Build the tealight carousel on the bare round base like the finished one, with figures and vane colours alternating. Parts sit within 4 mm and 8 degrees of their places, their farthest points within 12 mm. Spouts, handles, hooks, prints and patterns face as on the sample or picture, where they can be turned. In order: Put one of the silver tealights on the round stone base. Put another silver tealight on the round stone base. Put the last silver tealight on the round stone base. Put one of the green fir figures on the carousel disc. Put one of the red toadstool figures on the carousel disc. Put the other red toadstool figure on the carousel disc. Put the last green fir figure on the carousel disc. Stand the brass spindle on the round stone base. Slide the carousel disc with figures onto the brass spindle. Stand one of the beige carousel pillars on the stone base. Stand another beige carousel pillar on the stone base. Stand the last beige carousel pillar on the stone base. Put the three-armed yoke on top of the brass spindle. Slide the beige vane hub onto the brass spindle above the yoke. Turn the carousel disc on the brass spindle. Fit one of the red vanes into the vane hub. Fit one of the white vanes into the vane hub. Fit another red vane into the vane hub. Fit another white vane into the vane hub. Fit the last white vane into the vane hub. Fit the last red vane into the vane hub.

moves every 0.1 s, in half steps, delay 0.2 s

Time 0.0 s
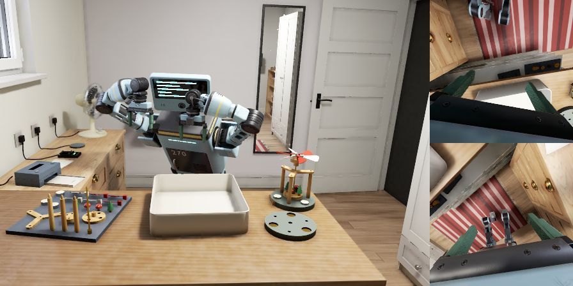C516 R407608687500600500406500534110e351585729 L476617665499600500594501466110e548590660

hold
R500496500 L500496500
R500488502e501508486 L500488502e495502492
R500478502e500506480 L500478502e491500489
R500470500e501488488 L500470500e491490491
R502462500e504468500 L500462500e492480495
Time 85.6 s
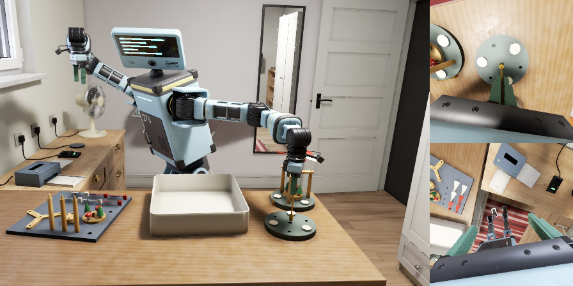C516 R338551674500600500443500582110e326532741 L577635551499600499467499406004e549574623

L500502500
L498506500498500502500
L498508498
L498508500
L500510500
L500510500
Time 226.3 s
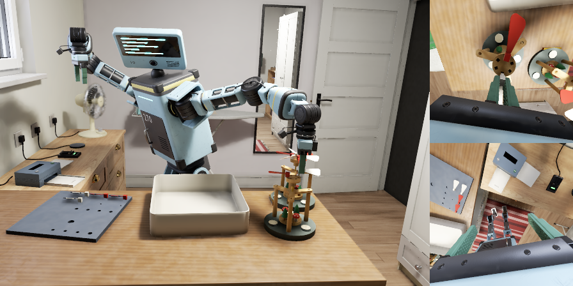C516 R339551676500600500443500582110e327532742 L582614549499600498520502598010e543548615

L498512500
L500510500
L500510500
L500512498
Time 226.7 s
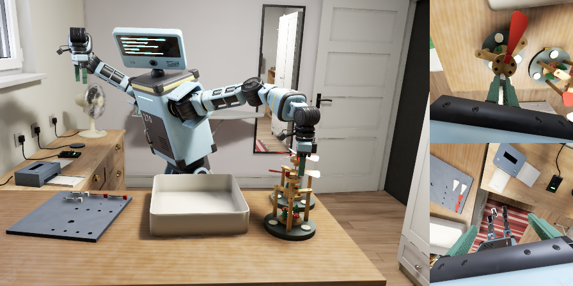C516 R339551676500600500443500582110e327532742 L582616549499600498520502598010e543548616

L500514498
L500516500
L498516500
L498516498
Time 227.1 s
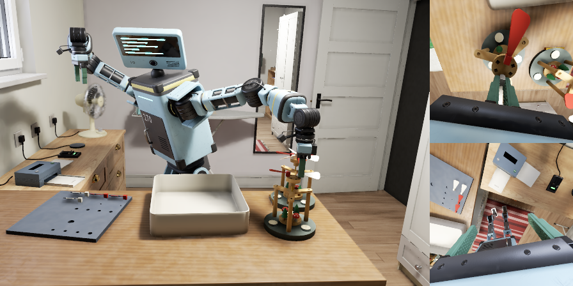C516 R339551676500600500443500582110e327532742 L582617549499600498519502598010e544549616

L498518498
L500520498
hold
hold
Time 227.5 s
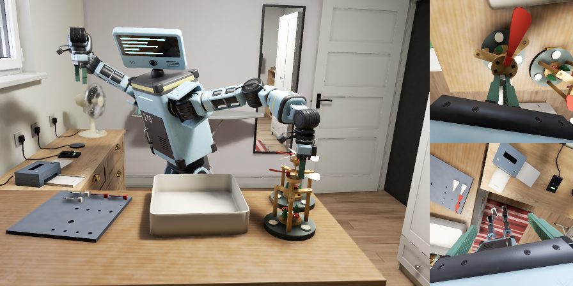C516 R338551676500600500443500582110e327532742 L582618550499600498519502598010e544550616

hold
L498520496502504500500
L498520496502508500500
L500520496502510500500
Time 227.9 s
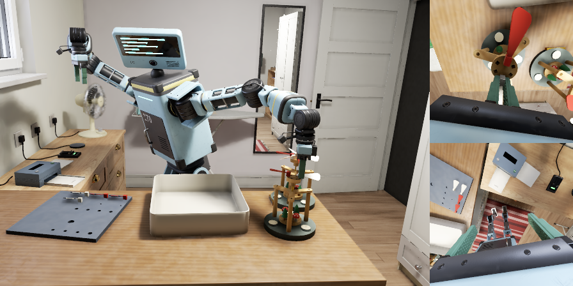C516 R338551676500600500443500582110e327532742 L583618550499600497519503598010e544550616

L500520496502508500500
hold
L500518496502504500500
hold
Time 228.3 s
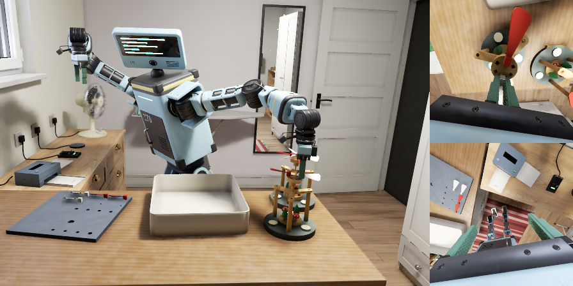C516 R338551676500600500443500582110e327532742 L583618549499600497524503597010e544551615

L498518498
hold
hold
L500510498
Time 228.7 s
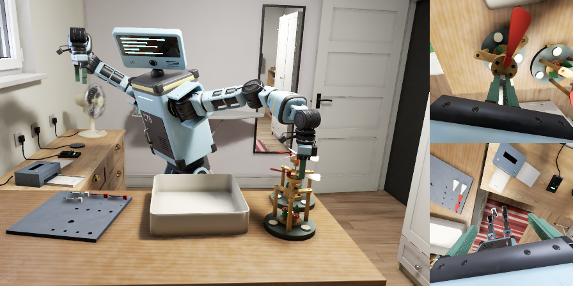C516 R338551676500600500443500582110e327532742 L583618549499600497525503597010e544551615

L498502498
L498500498
L500500498500500500510
L500502500500500500504
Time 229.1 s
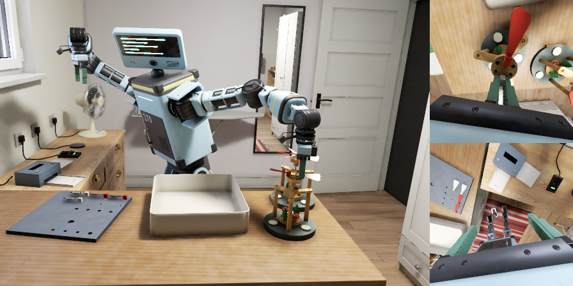C516 R339551676500600500443500582110e327532742 L583618549499600498525502597010e544550615

hold
L500500500
L500498500
L500490500
L500480500
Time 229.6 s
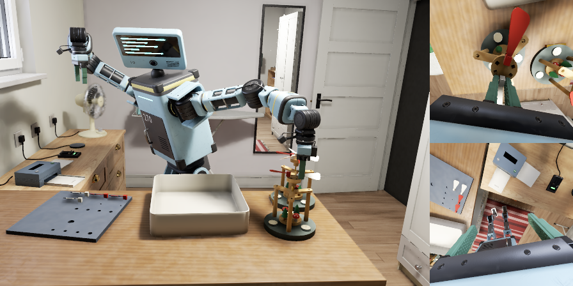C516 R339551676500600500443500582110e327532742 L583618549499600498525502597014e544551615

L500472500
L496468500
L480458504500508500500
L461456510500520500515e495452529
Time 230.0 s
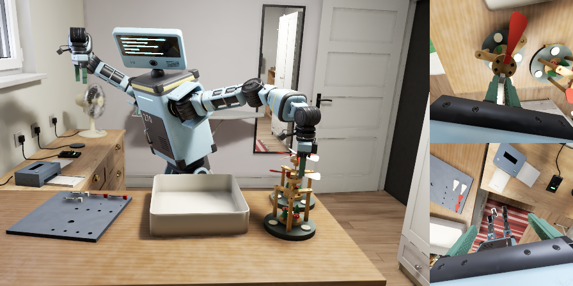C516 R339551676500600500443500582110e327532742 L583614549499600498525502597014e543549615

L434472519500534500500
L410494524500544500500
L396510526500550500500
L390520528500554502500
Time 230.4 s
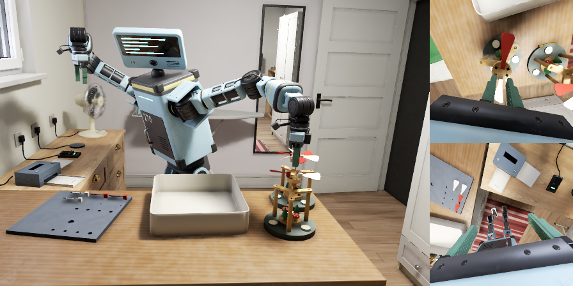C516 R339551676500600500443500582110e327531742 L574607551499600498539502592028e543540622

L387526531502556502500
L385526531502556502500
L383526529500558502500
L385524529500558502500
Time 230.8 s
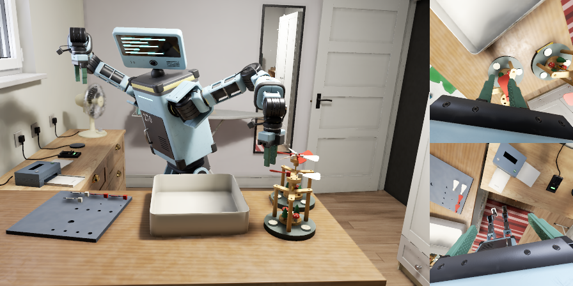C516 R339551676500600500443500582110e327532742 L551610558499600498571501570029e543534632

L385524531500556500500
L385526531500556500500
L385526529500556502500
L386524529502556502500
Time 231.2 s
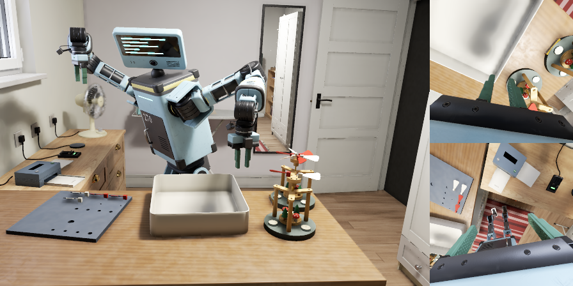C516 R339551676500600500443500582110e327532742 L526615564499600499594501534029e543532635

L387524531502556500500
L385524529500556500500
L386524529500556502500
L387526531500556502500
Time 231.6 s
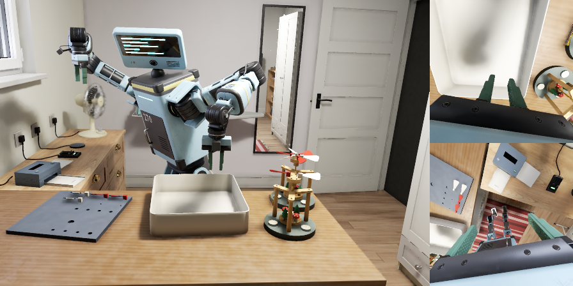C516 R339551676500600500443500582110e327532742 L500620571500600499600500491029e541533628

L386526529500556500500e476538412
L385524529500556500500e467552401
L385524529502554502500e456564396
L387526531502554502500e446580395
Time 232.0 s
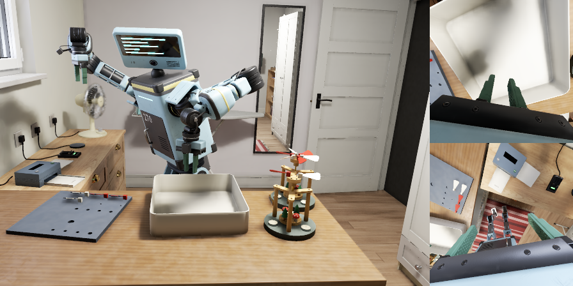C516 R339551676500600500443500582110e327532742 L475626577499600499587500451029e537538611

L387526531500556500500
L388524529500554500500
L390522528500552502500
L390524528500552502500
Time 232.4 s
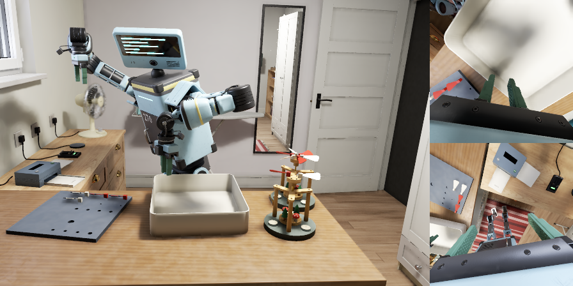C516 R339551676500600500443500582110e327532742 L451631584500600500559500419029e525555588

L391528530500554500500
L389534531500554500500e372622470
L396546528500550500500
L412562526500542502500
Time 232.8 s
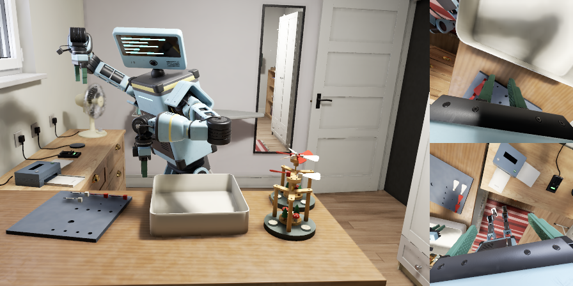C516 R339551676500600500443500582110e327532742 L427636590499600500523500403029e502586574

L438568519500530502500
L467562512500518500500
L489544505
L498520500
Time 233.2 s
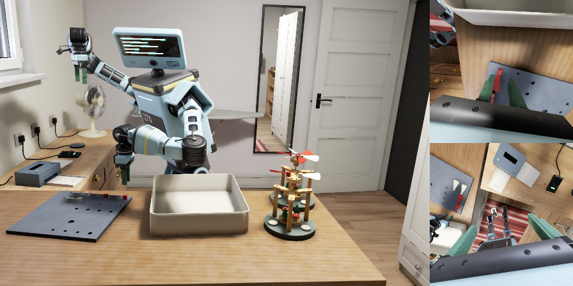C516 R338551676500600500443500582110e327532742 L408648595499600500491500400029e482603573

L500504500500500502500
hold
L502500500
hold
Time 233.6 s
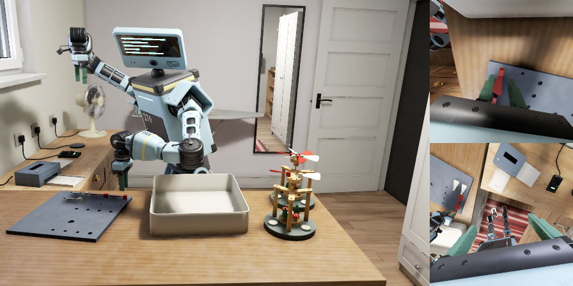C516 R339551676500600500443500582110e327531743 L406654596499600500488500401029e480606574

hold
hold
hold
L500512500
L500528500
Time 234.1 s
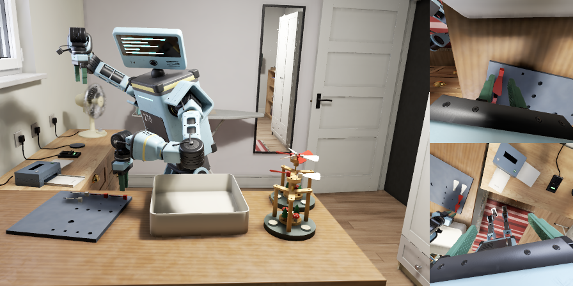C516 R339551676500600500443500582110e327532743 L406654596499600501488500401029e481605574

L500538502
L498540500
L500536502
L500526500
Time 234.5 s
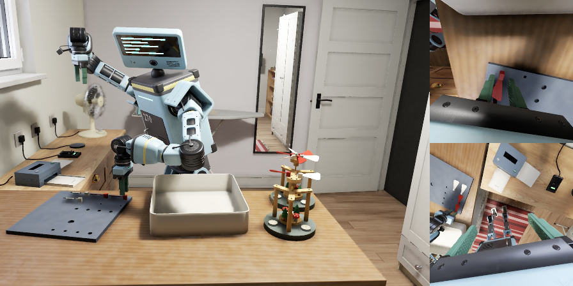C516 R339551676500600500443500582110e327532743 L406660596499600501488501401029e481607575

L500514500498502500500
hold
L500500502500500500500
L500500500500500500471
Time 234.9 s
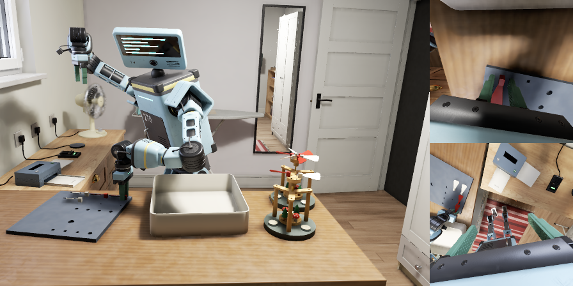C516 R339551676500600500443500582110e327532743 L406665596499600500487500401029e481609576

L500500500500500500500
hold
hold
hold
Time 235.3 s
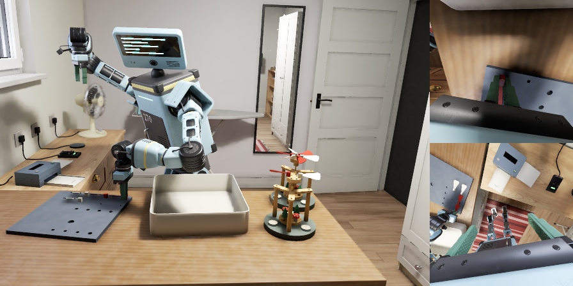C516 R339551676500600500443500582110e327532743 L406665596499600500488500401010e481609576

hold
L500480500
L500458498
L506436495500498500500
L515424492500494500500
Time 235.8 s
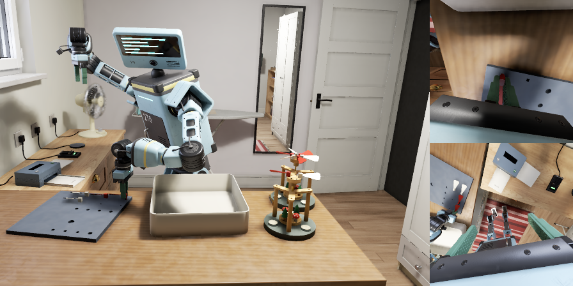C516 R339551676500600500443500582110e327532742 L406662596499600500487500401010e481609575

L538420484500486500500
L560422475500480500500
L579436467500474500500
L590450462502470498500
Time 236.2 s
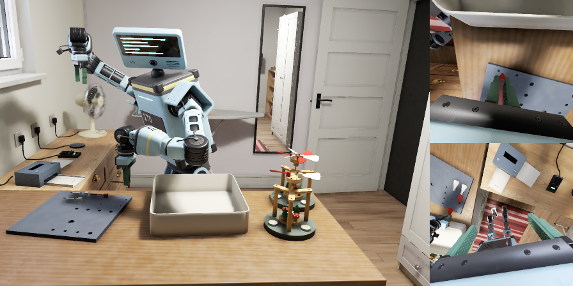C516 R338551676500600500443500582110e327532743 L412646593499600500495499400010e485602573

L596464459502468498500
L600474459500466500500
L602480458500466500500
L602482458500466500500e580372566
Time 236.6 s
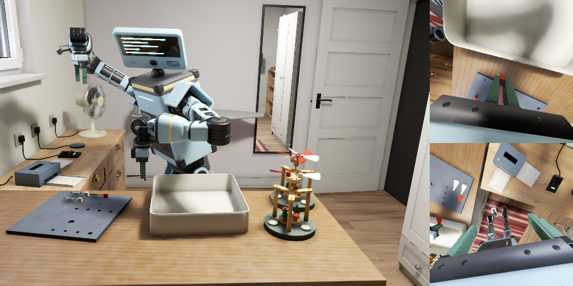C516 R339551676500600500443500582110e327532743 L432636585499600500517500402010e506582575

L602482456500466500500e569392575
L602482456500466500500
L604482456500464498500
L602482456500466498500
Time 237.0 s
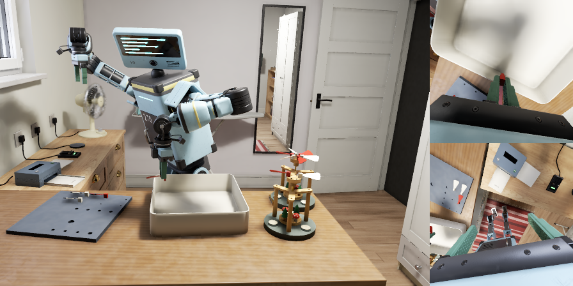C516 R339551676500600500443500582110e327532742 L454632576499600500542500409010e525555588

L602482458500466500500
L602482458500466500500
L602482458500466498500e524480552
L602484458500466498500
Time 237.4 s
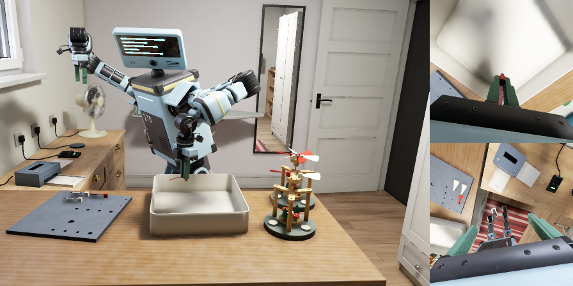C516 R339551676500600500443500582110e327532742 L476628567498600500565501424010e533540604

L602482458500466500500
L600482459500466500500
L602482462500466498500
L605482464500466498500
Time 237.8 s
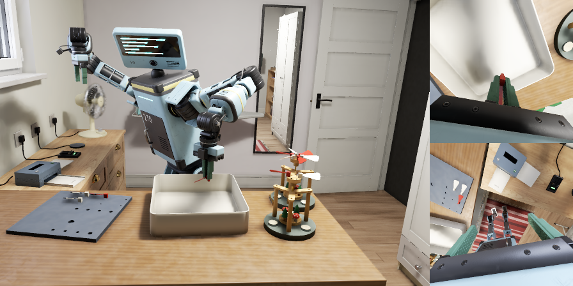C516 R339551676500600500443500582110e327532742 L499624557498600499582501443010e538536615

L603482468500466498500
L606484472500466498500
L606484474500466500500
L606482478500464500500
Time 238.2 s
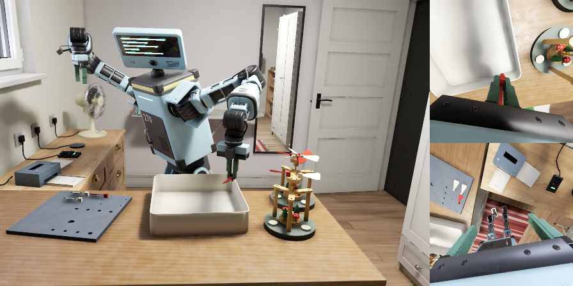C516 R339551676500600500443500582110e327532742 L521620550499600500594501466010e540536619

L607482482500466498500
L609482486500466498500
L609482488498466500500
L608484492498466500500
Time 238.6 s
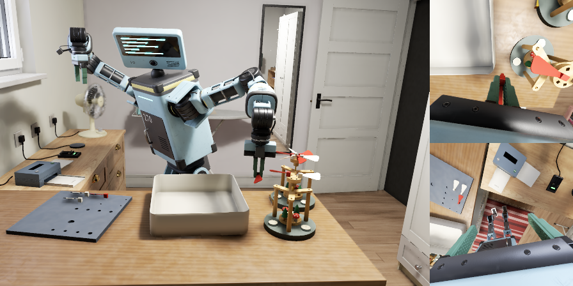C516 R339551676500600500443500582110e327532742 L545617545499600499600501492010e541538619

L606484496500468498500
L598484497500470498500
L576488500500476498500
L552492500500484500500
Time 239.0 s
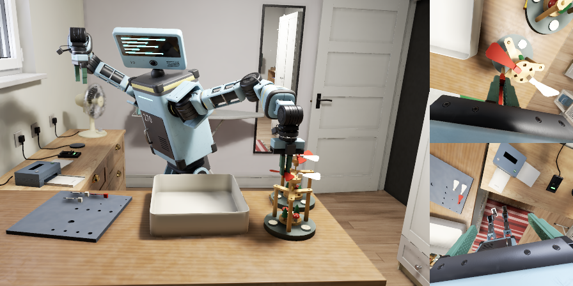C516 R339551676500600500443500582110e327532742 L568613544498600499599502517010e542544616

L528494501500492500500
hold
hold
hold
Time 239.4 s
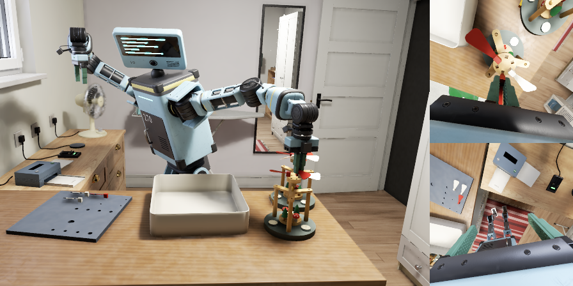C516 R339551676500600500443500582110e327532742 L578612544498600498596502527010e541548612

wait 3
L502502500
L502506502
L500510502
L500510502502498498500
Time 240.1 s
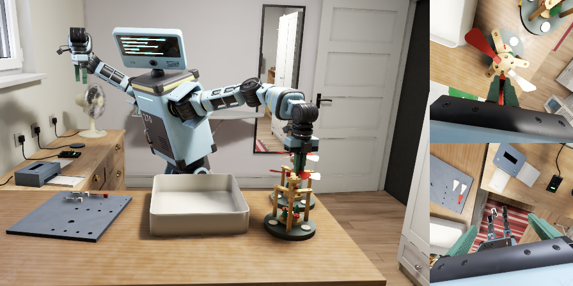C516 R339551676500600500443500582110e327532742 L578612544498600498596502527010e541549612

L500510500
L500510500500500500500
L500510500
L500508500
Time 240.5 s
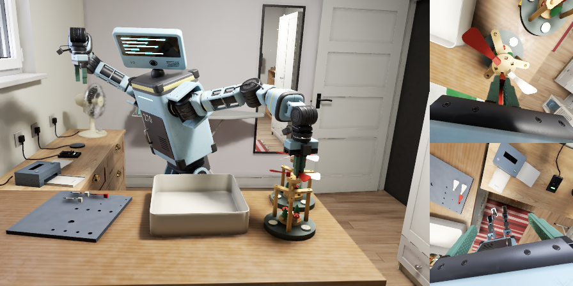C516 R339551676500600500443500582110e327532742 L578614544499600499596501528010e542549612

L500506500500498500500
L500504500500496500500
L502504500500490500500
L504502502500484500500
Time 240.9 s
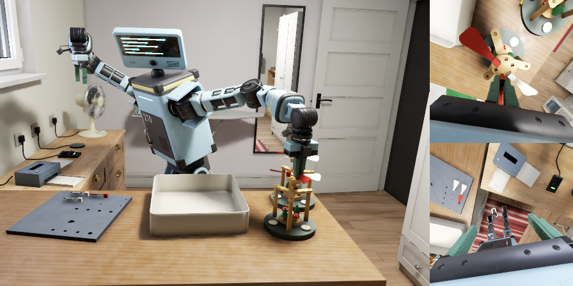C516 R339551676500600500443500582110e327532742 L578616544499600499596501528010e542550612

L504502502500482500500
L504502502500482500500
L504502502500482500500
L504502502500482500500
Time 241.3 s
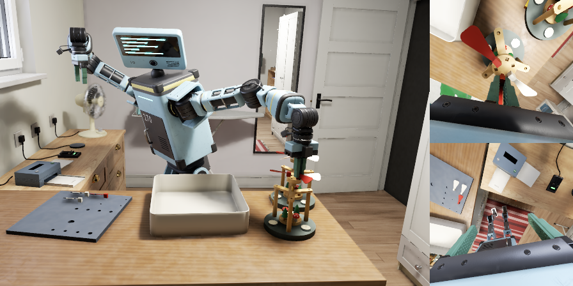C516 R339551676500600500443500582110e327532742 L579616545499600499592502539010e542550612

L504502502500482500500
L504502502500482500500
L502502502500486500500
L502504502500498500500
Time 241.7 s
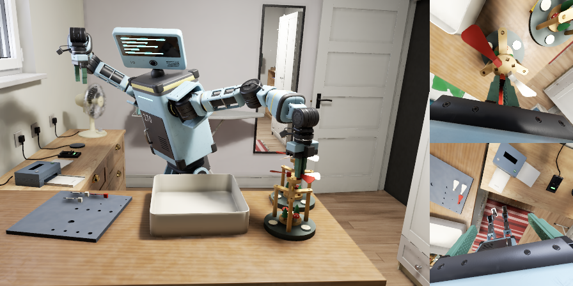C516 R339551676500600500443500582110e327532742 L580616545499600499586502551010e542550611

L500506500500506500500
L500508498500508500500
L498510498
L500514498
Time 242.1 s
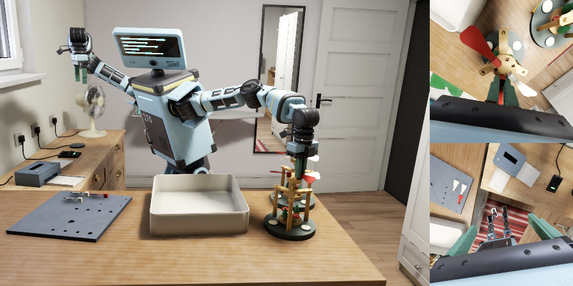C516 R339551676500600500443500582110e327532742 L580616545499600499585502553010e542550612

L500516500
L500518500
L500518500
L500520498
